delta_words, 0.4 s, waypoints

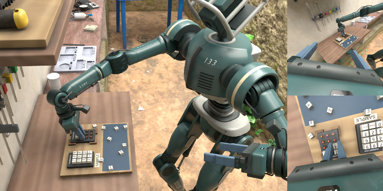R -235 847 857, 33 94 4, 11 0 -99, 15. L 202 543 498, -84 30 46, 55 44 71, 110. Base. Camera 900, 2 60 80, 100 -3 0

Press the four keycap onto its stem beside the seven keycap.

R right 1 up 5 away 1 tipaway 0 open 15 L left 1 up 1 B500500500
